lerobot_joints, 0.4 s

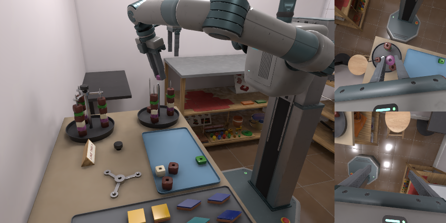R joints -6 114 17 124 -64 85 -142, 408 -444 237, 0 0 -100, 0 -100 0, 128. L joints 109 10 -100 76 -51 90 -93, 580 -37 223, -30 -12 -95, -40 92 1, 29. Torso joints 677. Base. Camera 775 837 496, -23 -87 -44, -97 25 1
{"right_j1.pos": -6.1, "right_j2.pos": 114.4, "right_j3.pos": 17.3, "right_j4.pos": 124.0, "right_j5.pos": -64.2, "right_j6.pos": 84.8, "right_j7.pos": -142.1, "right_grip.pos": 100, "left_j1.pos": 109.3, "left_j2.pos": 10.3, "left_j3.pos": -100.3, "left_j4.pos": 75.6, "left_j5.pos": -51.1, "left_j6.pos": 89.9, "left_j7.pos": -93.3, "left_grip.pos": 23, "t1.pos": 677.0, "forward.pos": 0.0, "left.pos": 0.0, "turn_left.pos": 0.0}

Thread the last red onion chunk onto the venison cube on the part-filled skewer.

{"right_j1.pos": -6.1, "right_j2.pos": 114.5, "right_j3.pos": 17.4, "right_j4.pos": 124.2, "right_j5.pos": -64.1, "right_j6.pos": 84.7, "right_j7.pos": -142.0, "right_grip.pos": 100, "left_j1.pos": 106.9, "left_j2.pos": -2.6, "left_j3.pos": -100.3, "left_j4.pos": 56.9, "left_j5.pos": -51.3, "left_j6.pos": 92.9, "left_j7.pos": -97.8, "left_grip.pos": 21, "t1.pos": 677.0, "forward.pos": 0.1, "left.pos": -0.2, "turn_left.pos": 0.0}
